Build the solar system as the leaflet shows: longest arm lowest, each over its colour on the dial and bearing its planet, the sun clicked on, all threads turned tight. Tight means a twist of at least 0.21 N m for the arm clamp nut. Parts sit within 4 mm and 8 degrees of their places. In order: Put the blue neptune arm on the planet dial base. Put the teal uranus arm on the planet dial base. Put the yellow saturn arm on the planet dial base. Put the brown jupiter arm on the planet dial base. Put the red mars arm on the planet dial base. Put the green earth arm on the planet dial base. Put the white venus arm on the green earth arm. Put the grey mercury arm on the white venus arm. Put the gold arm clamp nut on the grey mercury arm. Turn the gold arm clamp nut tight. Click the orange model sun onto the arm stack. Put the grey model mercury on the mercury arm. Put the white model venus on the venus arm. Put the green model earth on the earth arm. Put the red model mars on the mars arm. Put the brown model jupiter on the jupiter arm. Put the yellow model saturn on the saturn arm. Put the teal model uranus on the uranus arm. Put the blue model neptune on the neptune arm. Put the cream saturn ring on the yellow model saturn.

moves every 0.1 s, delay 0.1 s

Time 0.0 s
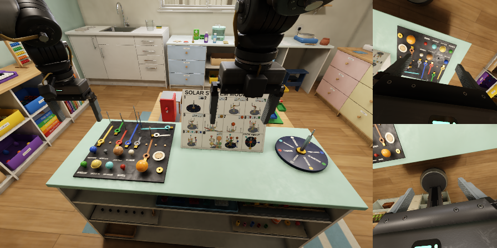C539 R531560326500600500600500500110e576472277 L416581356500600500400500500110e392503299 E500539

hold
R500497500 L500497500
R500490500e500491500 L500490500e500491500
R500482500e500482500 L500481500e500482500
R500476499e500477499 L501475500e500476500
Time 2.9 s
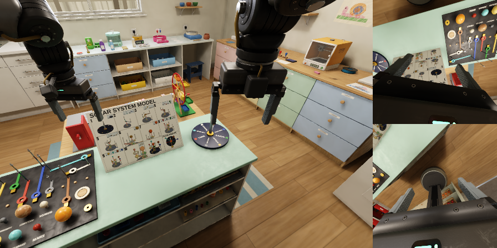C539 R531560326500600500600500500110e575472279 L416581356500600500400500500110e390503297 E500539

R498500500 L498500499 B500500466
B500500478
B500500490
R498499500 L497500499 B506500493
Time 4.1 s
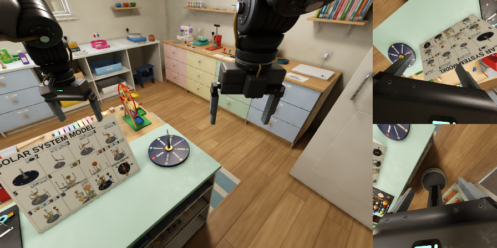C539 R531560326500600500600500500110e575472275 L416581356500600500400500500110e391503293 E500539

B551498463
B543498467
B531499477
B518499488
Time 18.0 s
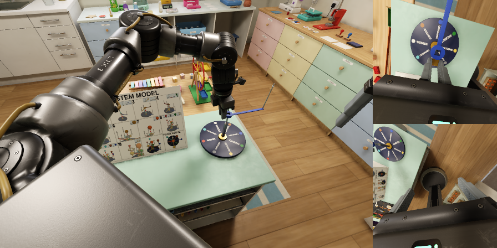C548 R582556292500600500581500442110e590469226 L540627376517598505525501403015e470543365 E536548

hold
L501502499
L501505499
L500512500
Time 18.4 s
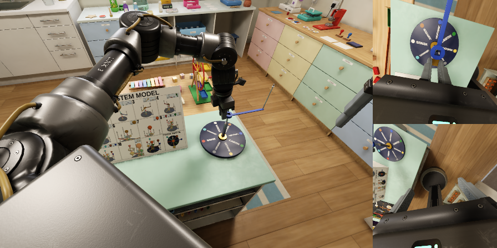C548 R582556292500600500581500442110e590469226 L540628376517598505525500403015e470543365 E536548

L500518500
L500523500
L500525500
L500526500
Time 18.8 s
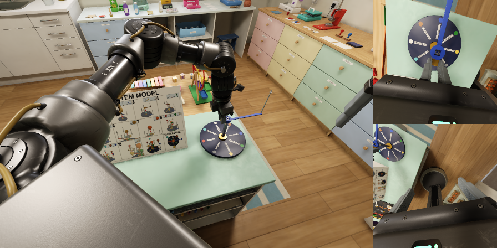C548 R582556292500600500581500442110e591469226 L540636376517598504525500403015e472548365 E536548

L500526499
L500529499
L500534499
L500536499
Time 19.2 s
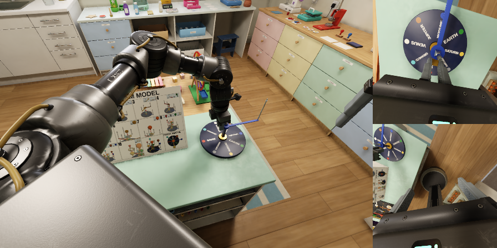C548 R582556292500600500581500442110e591469226 L540648376517598505525500403015e473555365 E536548

L501536499
L500531499
L500524499
L501514499
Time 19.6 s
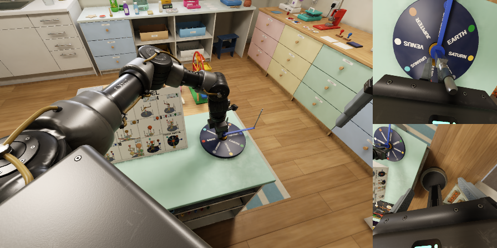C548 R582556292500600500581500442110e591469226 L540662376517598505525500403015e475564363 E536548

L500507499
hold
L500501499
hold
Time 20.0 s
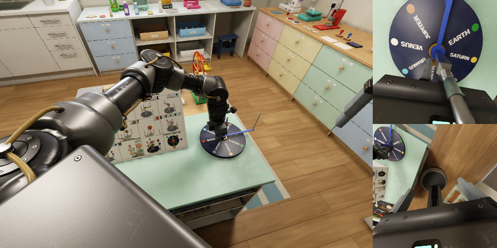C548 R582556292500600500581500442110e591469226 L540664376517598505525501403015e475567363 E536548

hold
L500500500500500500500
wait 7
L500500500500500500512
hold
hold
hold
L500499500
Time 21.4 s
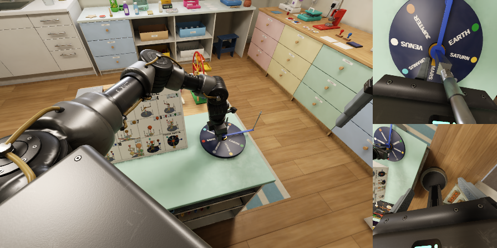C548 R582556292500600500581500442110e590469226 L540664376517598505525501403027e475567363 E536548

L500496499
L498491498
L491482496
L481474493500500501503
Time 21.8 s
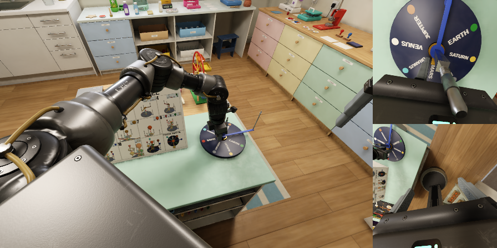C548 R582556292500600500581500442110e590469226 L540663376517598505525501403027e475566363 E536548

L468468489
L458465486499499501505
L448465483499499502500
L443469482499499503503
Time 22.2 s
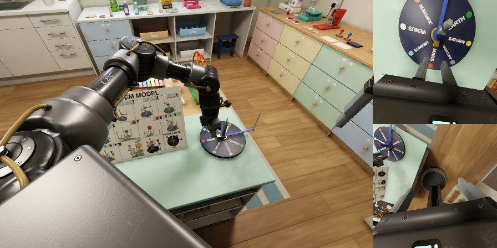C548 R582557292500600500581500442110e590469226 L528650372516599505525501403032e461558367 E536548

L439475481498499504500
L436482481498499505503
L434490481498499505500e447489493
Re500500500 L432496481498498505500
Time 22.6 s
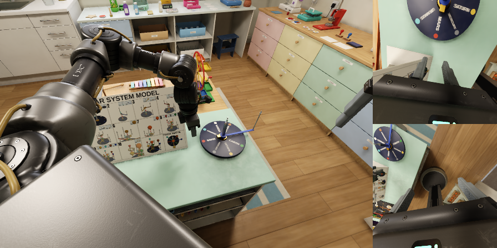C548 R582556292500600500581500442110e591469226 L504640364512599504527501404038e439551367 E536548

L431499481497498505500
L431501481497499506500
L432499481498499505500
L431500481498499505500
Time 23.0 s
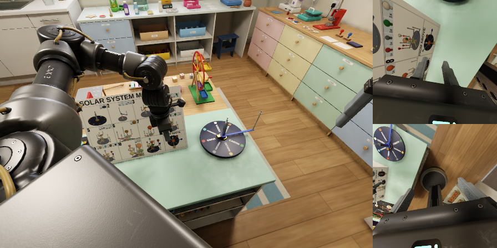C548 R582556292500600500581500442110e591469226 L476638357505600502529500404038e416550361 E536548

L431500482
L432499483499499502500
L433496483500498500500
L436492485500498498500
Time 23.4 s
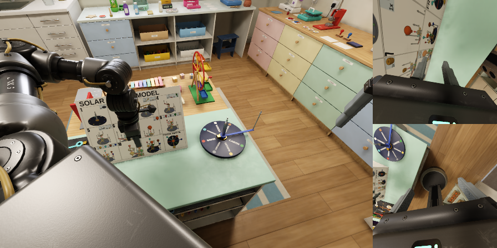C548 R582557292500600500581500442110e591469226 L448638349501600501530500405038e390552345 E536548

L437488486501499495500
L438485488502499493500e447502412
L438484491503499490500e458486408
L437485495504499488500e470471412
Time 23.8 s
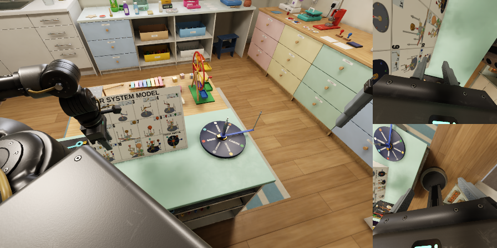C548 R582556292500600500581500442110e591469226 L422634344508600502532499405038e366556313 E536548

L438490501505499487500e483469427
L439499507506499488500
L442511514506499488500
L448522521505499488500
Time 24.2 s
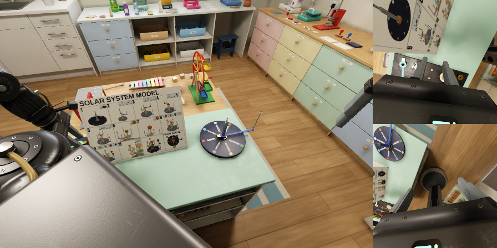C548 R582556292500600500581500442110e590469226 L396630344526596509533500406038e357546283 E536548

L455532528504499490500
L463538534503499492500e504521534
L474541537502499495500e508525543
L483540536502499497500
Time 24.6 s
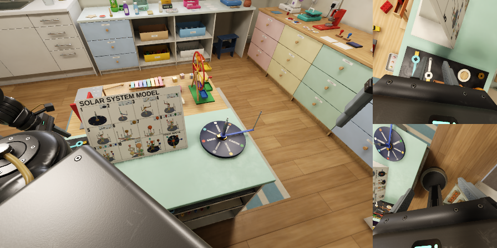C548 R582556292500600500581500442110e591469226 L377642354540590515535500406038e358551288 E536548

L490536528
L495529519
L499520509
L501511503e503500509
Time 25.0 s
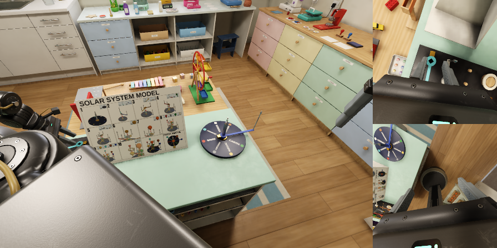C548 R582556292500600500581500442110e591469225 L371656365543589516535500406038e362559303 E536548

L501504501
L501501500
L501500500
hold
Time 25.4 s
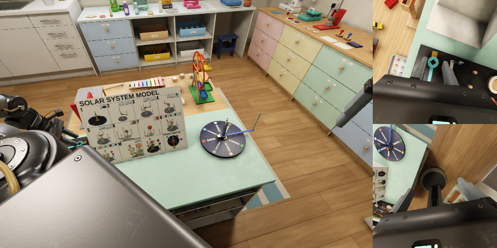C548 R582556292500600500581500442110e591469226 L371659366543589516535500406038e362559306 E536548

hold
L500502500
L501506501
L501512502
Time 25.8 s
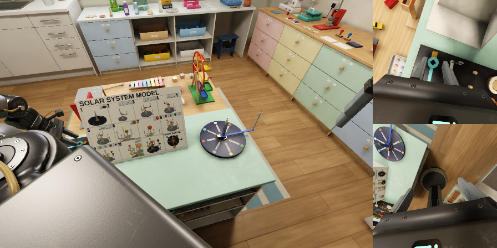C548 R582556292500600500581500442110e591469226 L371660366542589516535500406038e363559306 E536548

L500517502500501500500
L500516501
L500512500
L500507500
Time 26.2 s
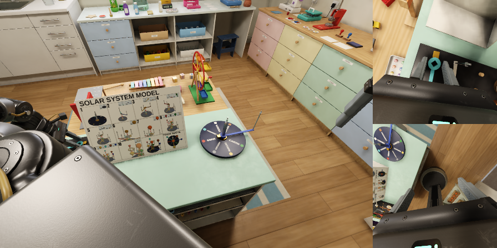C548 R582556292500600500581500442110e591469226 L371666367543589516534500406038e364562309 E536548

L500502500
hold
L500500499500500500483
L500500500
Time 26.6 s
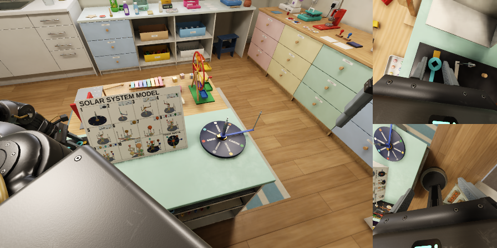C548 R582556292500600500581500442110e591469226 L371667367543589516534500406038e365563310 E536548

hold
hold
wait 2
L500496500
L500490500
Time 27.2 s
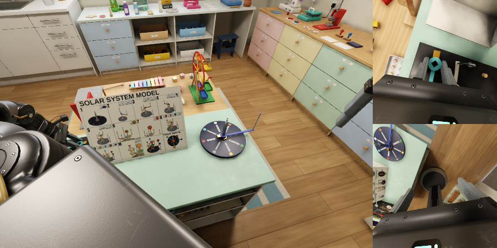C548 R582556292500600500581500442110e591469226 L371667367543589516534500406031e365563310 E536548

L500479499
L501468497
L503459491499501500500e491481479
L507454483499502500500e489479471
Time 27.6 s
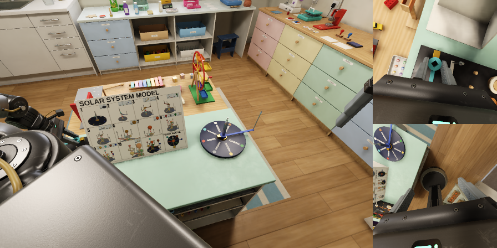C548 R582556292500600500581500442110e591469226 L371657366542589516535500406031e363558307 E536548

L514456472499504501500e488477463
L521462464499506503500e489478459
L532469460498507506500e493480462
L542475462497508509500e496482472
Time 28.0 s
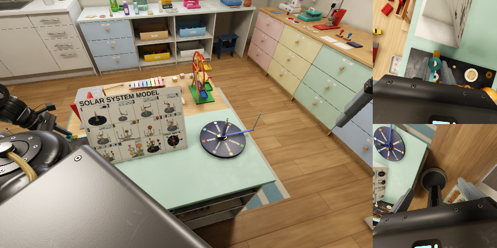C548 R582556292500600500581500442110e591469226 L378641355540591513529501404031e358549292 E536548

L551482470496508511500e499488490
L557488479496508513500e503493513
L561496489497508514500e507499536
L564501496497509514500e513506558
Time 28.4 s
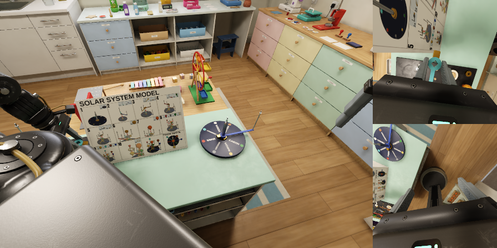C548 R582556292500600500581500442110e591469226 L399634344524597505518500402031e358544287 E536548

L564505502498509513500
L564508506498508512500
L563509509499507510500
L564507512500507508500
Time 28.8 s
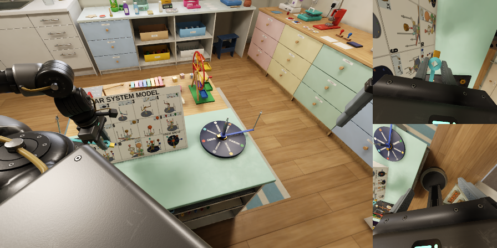C548 R582556292500600500581500442110e590469226 L425636345506600500506500400031e367548315 E536548

L562502513500506504500e556520568
Re502499501 L559496513500504501500e554506554
L558488513500502498500e550492544
Re501502500 L559480514500501496500e549480536
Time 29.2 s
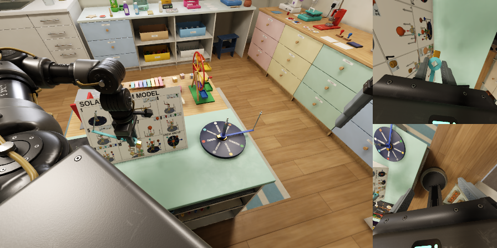C548 R582557292500600500581500442110e591469226 L450637350501600500499500400031e389556344 E536548

L561473514500501494500e546470528
L561469515500500492500e540464521
L561470515500500490500e536464514
L562472516500500489500e534473512
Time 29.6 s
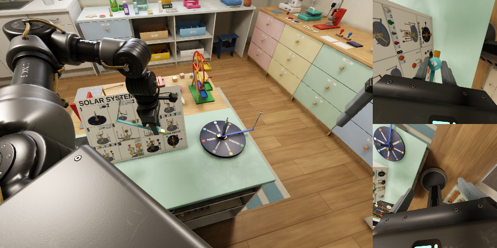C548 R582556292500600500581500442110e591470226 L475625356510599500498500400031e408545356 E536548

L563479516500500488500e533487511
L565485517500501488500
L567492517500503487500
L569497517499506487500
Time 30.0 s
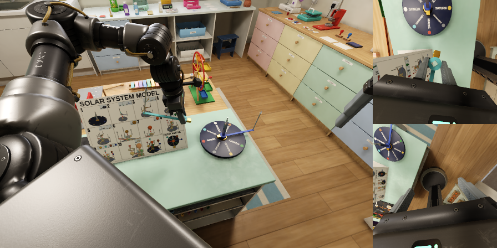C548 R582557292500600500581500442110e591469226 L502618363525597499497500400031e423537362 E536548

L568500518499511488500
L567503518499516488500
L562508518499521490500
L556515519499525493500
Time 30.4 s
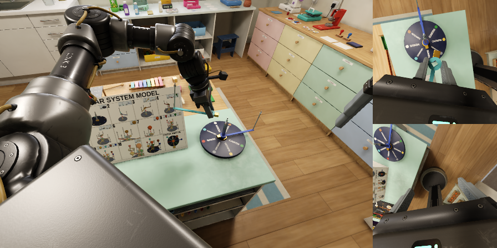C548 R582557292500600500581500442110e591469226 L529618370540591491480500402031e440540366 E536548

L545520517499523496500
L532522513500518497500
L519518509500512498500
L507513505
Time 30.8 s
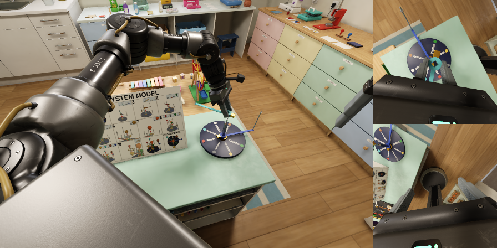C548 R582557292500600500581500442110e591469226 L546625377540589478452500413031e461545366 E536548

L501507501500502500500
L499503500
hold
hold
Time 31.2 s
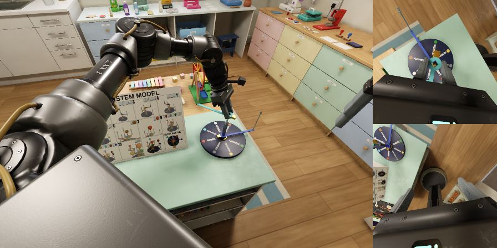C548 R582557292500600500581500442110e591469226 L548628378540589476449500414031e466547366 E536548

hold
L499502500
L499505500
L499512500
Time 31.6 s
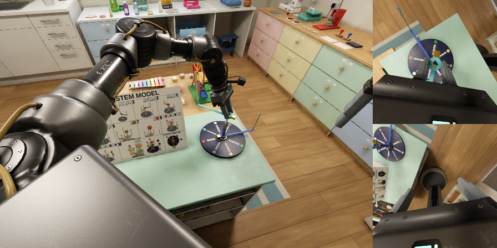C548 R582557292500600500581500442110e591469226 L547628378539589476449500414031e466547366 E536548

L500518500
L500522499
L500523499
L500523500
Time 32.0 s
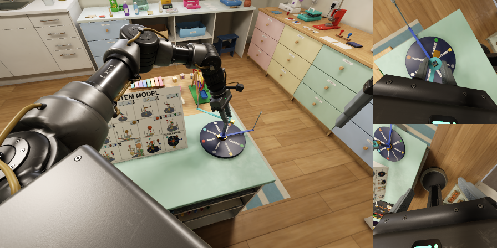C548 R582557292500600500581500442110e591469226 L547636378539589476449500414031e467551366 E536548

L500523500
L500526500
L500530500
L500533500
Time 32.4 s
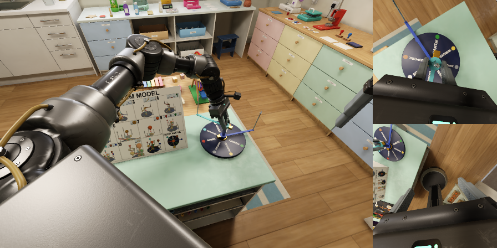C548 R582557292500600500581500442110e591469226 L547646378539589476449500414031e469558366 E536548

L500532500
L500527500
L500520500
L500512500
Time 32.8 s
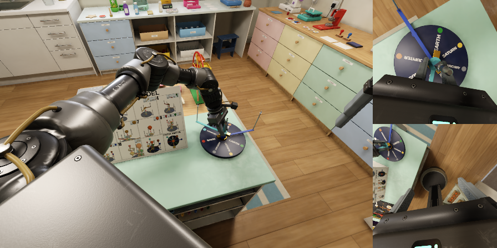C548 R582557292500600500581500442110e591469226 L547659378539589476449500414031e472566364 E536548

L500505500
L500501500
hold
L500501500500499500500
hold
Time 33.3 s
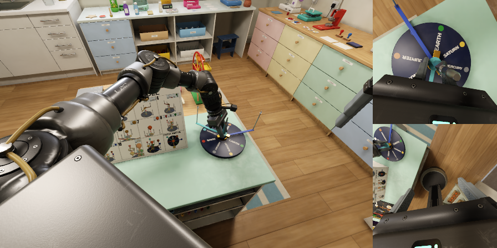C548 R582557292500600500581500442110e591469226 L547661378540589477449500414031e473568364 E536548

hold
L500501500500500500510
L500501500500500500508
hold
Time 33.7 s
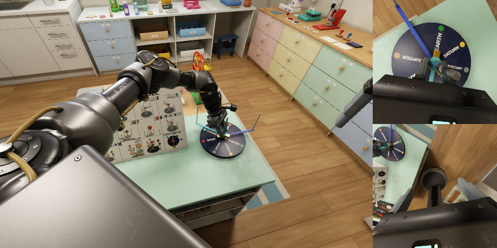C548 R582557292500600500581500442110e591469226 L547661378540589477449500414039e472568364 E536548

hold
L500497499
L500493499
L500483500
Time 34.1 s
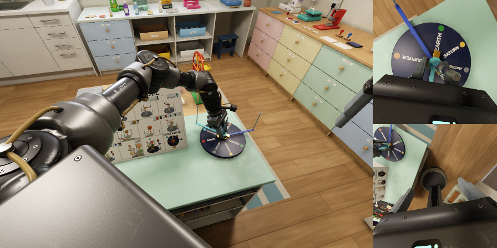C548 R582557292500600500581500442110e591469226 L547660378540589477449500414039e472568364 E536548

L500471500
L501456500
L500444500
L496438498
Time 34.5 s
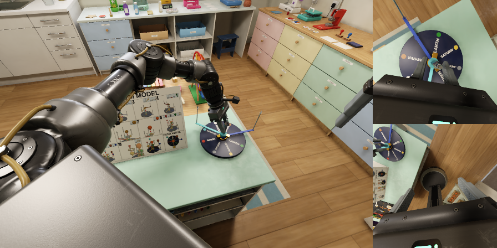C548 R582557292500600500581500442110e591469226 L547647377540589477450501414039e469561365 E536548

L489440496
L478448492
L464458488500501502500
L451471484501500504500
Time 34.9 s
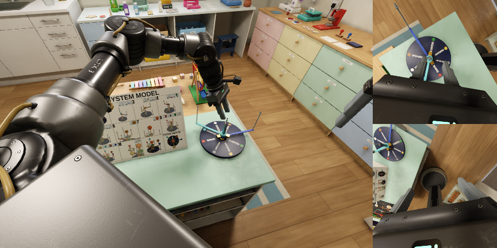C548 R582557292500600500581500442110e591469226 L541624375540589478450501414039e459546367 E536548

L441483482503499506500
L434493480504495508500e446486493
L432498480504490510500
L432502480504484511500
